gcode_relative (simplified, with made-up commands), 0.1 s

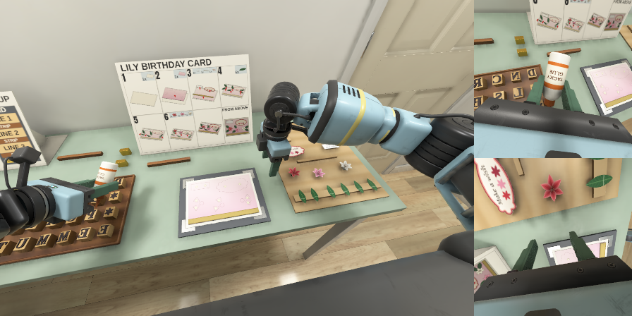R 520 -173 56, -1 0 -100, -100 0 1, 63. L 487 261 109, 67 -33 -66, -43 -90 0, 33. Base. Head -10 49. Camera 199 -14 479, 64 -12 -76, -18 -98 0

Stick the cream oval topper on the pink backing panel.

T1 G91 G1 X16.3 Y-24.6 Z-2.1
T2 G91 G1 X0.0 Y0.0 Z0.0 A0.0 B0.0 C0.0 S23.4
